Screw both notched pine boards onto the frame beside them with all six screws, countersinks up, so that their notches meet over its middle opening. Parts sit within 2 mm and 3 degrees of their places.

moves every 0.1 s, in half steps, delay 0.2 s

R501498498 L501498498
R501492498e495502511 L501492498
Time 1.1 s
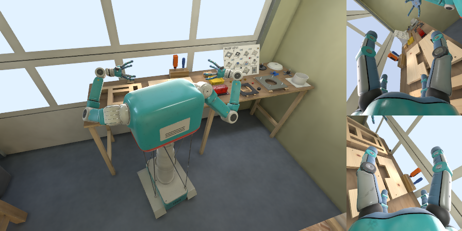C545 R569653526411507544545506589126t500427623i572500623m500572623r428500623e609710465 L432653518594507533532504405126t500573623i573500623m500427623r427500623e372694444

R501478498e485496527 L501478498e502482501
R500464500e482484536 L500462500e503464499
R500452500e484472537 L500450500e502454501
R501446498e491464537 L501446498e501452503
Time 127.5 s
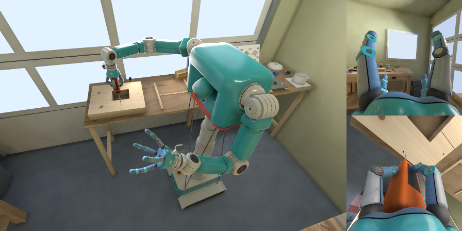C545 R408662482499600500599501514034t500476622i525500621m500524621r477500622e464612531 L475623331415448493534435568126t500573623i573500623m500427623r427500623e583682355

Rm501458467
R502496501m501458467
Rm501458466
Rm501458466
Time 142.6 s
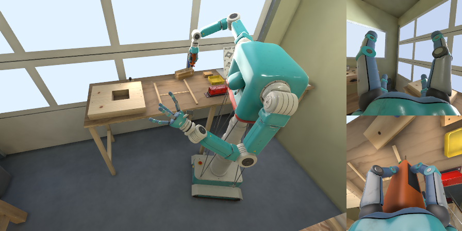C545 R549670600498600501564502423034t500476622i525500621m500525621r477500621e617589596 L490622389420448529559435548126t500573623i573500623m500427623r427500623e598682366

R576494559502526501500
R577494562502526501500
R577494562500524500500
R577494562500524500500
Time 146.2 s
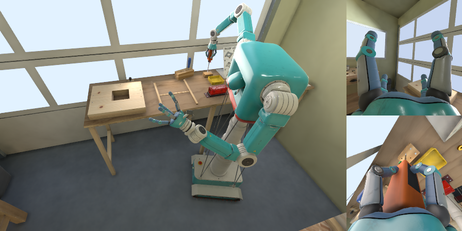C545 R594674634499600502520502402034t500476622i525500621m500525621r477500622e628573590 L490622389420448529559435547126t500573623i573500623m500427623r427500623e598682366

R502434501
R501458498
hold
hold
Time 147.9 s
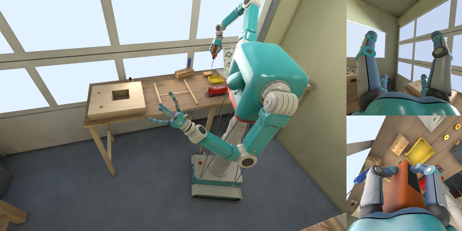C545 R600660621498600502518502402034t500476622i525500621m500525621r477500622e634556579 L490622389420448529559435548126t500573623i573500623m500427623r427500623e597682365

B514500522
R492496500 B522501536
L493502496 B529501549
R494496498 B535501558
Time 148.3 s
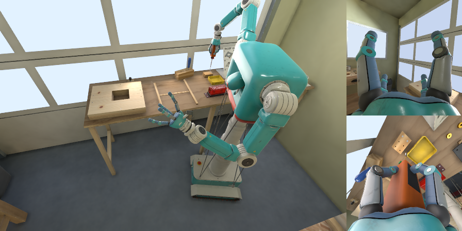C545 R594660621497600501520502402034t500476622i525500621m500525621r477500622e628556579 L489622386419448528559435549126t500573623i573500623m500427623r427500623e596682365

B541502568
R496496499 L501498498 B546504575
L497500495 B550504580
Ri458500465m501458466 B551504582
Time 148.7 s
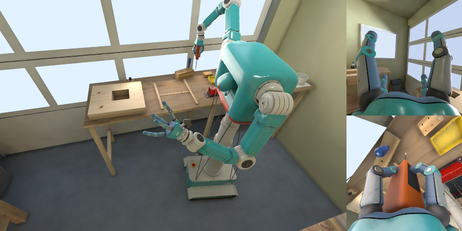C545 R554660615497600501534502406034t500476622i525500621m500525621r477500622e594556578 L484622368416448516551435557126t500573623i573500623m500427623r427500623e594682362

B553506584
B553508578
L500500494 B553508571
B550509564
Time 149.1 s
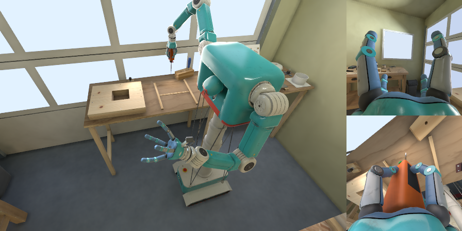C545 R493660594497600500556502417034t500476622i525500621m500525621r477500622e541556568 L485622337415448495536435567126t500573623i573500623m500427623r427500623e593682358

B546510553
R505496504 B542511540
B537512530
L503498499 B531513522
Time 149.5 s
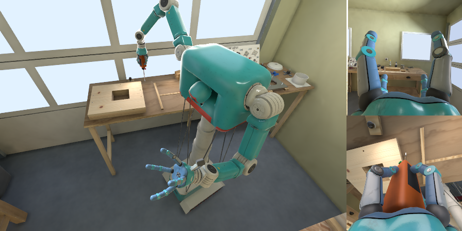C545 R438660559497600500574502433034t500476622i525500621m500525621r477500622e491556546 L493622308418448474518435574126t500573623i573500623m500427623r427500623e593682355

L499498502 B523514513
R506496506 L500494506 B517515501
B510516489
hold
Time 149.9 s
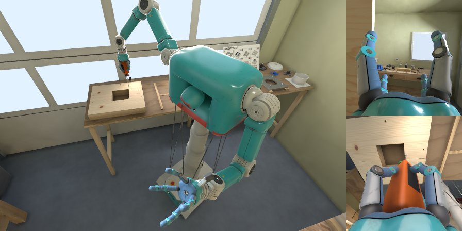C545 R411660534498600500583502444034t500476622i525500621m500525621r477500622e466556529 L499623293423448463508435575126t500573623i573500623m500427623r427500623e592682353

R505494504
hold
hold
hold
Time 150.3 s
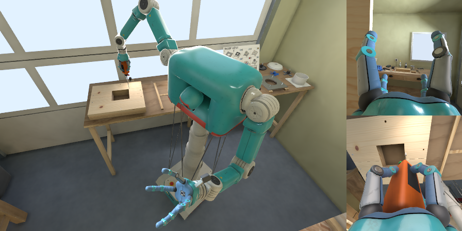C545 R413660536497600499581502442034t500476622i525500621m500525621r477500622e467556529 L496622293422448465509435575126t500573623i573500623m500427623r427500623e590682351

hold
hold
hold
hold
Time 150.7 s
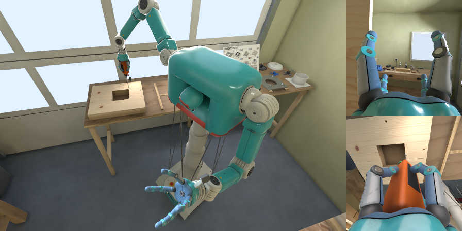C545 R413660536497600499581502442034t500476622i525500621m500525621r477500622e467556529 L496622293422448465509435575126t500573623i573500623m500427623r427500623e590682351

R485496516 B500500500
R467496534500502500500
R450496554500504500500
R434496563500504500500t500529482m501458466r540500471
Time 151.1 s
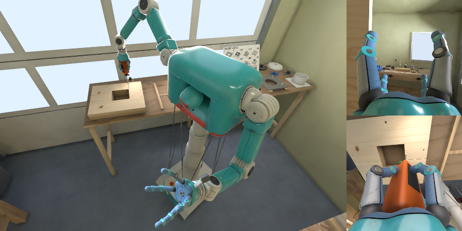C545 R412660538497600500581502442034t500476622i525500621m500525621r477500622e467557530 L495623293422448465510435575126t500573623i573500623m500427623r427500623e590682351

R428496564500504500500m501458466
R431496567500504500500m501458466 L501498498
R443500564m501458466 L506496502
R454506553501502503500m501458466
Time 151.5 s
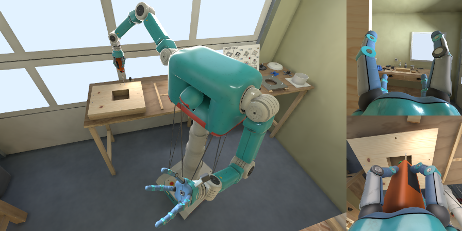C545 R399660550498600499580501439034t500476622i525500621m500524621r476500622e459567534 L495622293422448465510435575126t500573623i573500623m500427623r427500623e590682351

R472512531501502503500m501458466
R488512511m501458466
R499506504m501458466
Rm501458466
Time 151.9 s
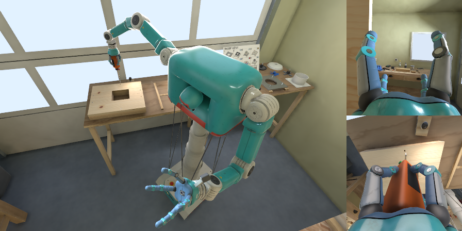C545 R388663561497600499579501438034t500476622i525500621m500524621r476500622e451580535 L496622293422448465510435575126t500573623i573500623m500427623r427500623e590682351

Rm501458466
Rm501458466
Rm501458466
R499500502m501458466
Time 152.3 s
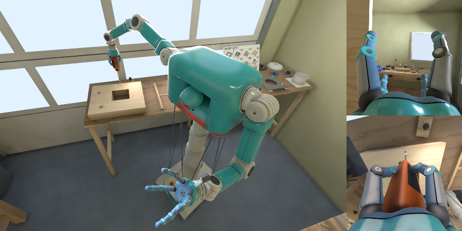C545 R388664561497600499579502438034t500476622i525500621m500525621r476500622e451581535 L496622293422448465510435575126t500573623i573500623m500427623r427500623e590682351

R499504504m501458466
R499506504m501458466
R499506504m501458466
R499506502m501458466
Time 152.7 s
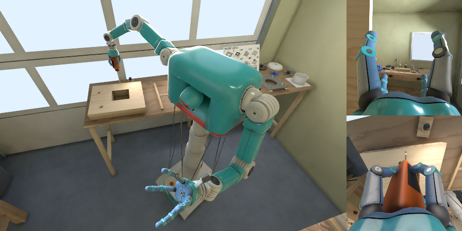C545 R388665561497600499579502438034t500476622i525500621m500524621r476500622e450582535 L496622293422448465510435575126t500573623i573500623m500427623r427500623e590682351

R501506503500502500500m501458466
R503506503m501458466 L500498500
R504506501m501458466
R503506499m501458466
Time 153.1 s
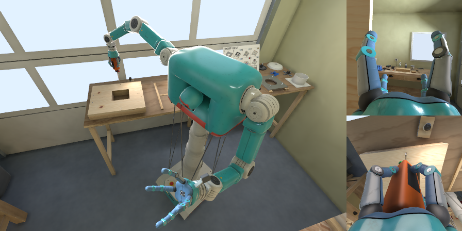C545 R387667562497600499578502438034t500476622i525500621m500524621r476500622e449584535 L496622293422448465510435575126t500573623i573500623m500427623r427500623e590682351

R503512499m501458466
R500516500m501458466
R500520500m501458466
R499498502500500500500m501458466
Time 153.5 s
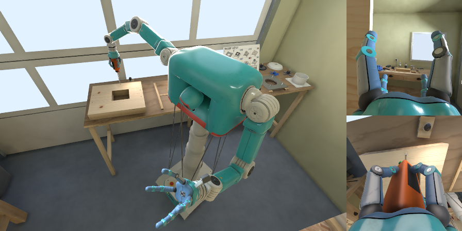C545 R387668562497600500578503438034t500476622i525500621m500525621r476500622e449584535 L496622293422448465510435575126t500573623i573500623m500427623r427500623e589682351

R503498499499500497500m501458466
Rm501458466r540500470
Rm501458466
R501500498
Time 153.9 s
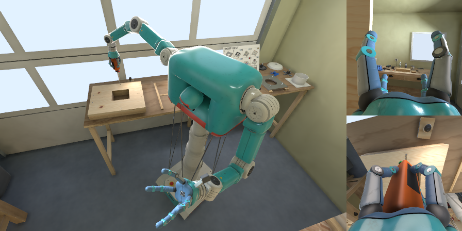C545 R387668562497600500578503437034t500476622i524500621m500524621r476500622e449584535 L496622293422448465510435575126t500573623i573500623m500427623r427500623e589682351

hold
hold
hold
hold
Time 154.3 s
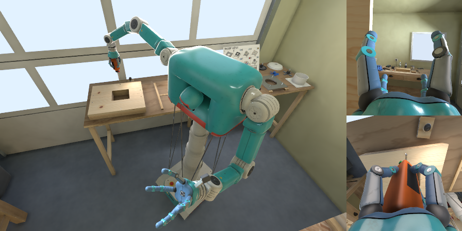C545 R387668562497600500578502437034t500476622i524500621m500524621r476500622e449584535 L496622293422448465510435575126t500573623i573500623m500427623r427500623e589682351

hold
hold
hold
hold
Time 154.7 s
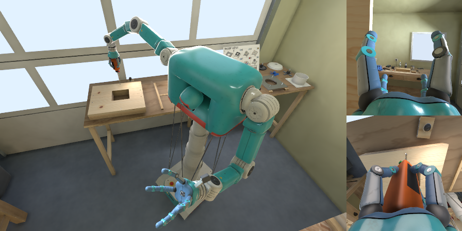C545 R387668562497600500578502438034t500476622i524500621m500525621r476500622e449584535 L496622293422448465510435575126t500573623i573500623m500427623r427500623e589682351

hold
hold
hold
hold
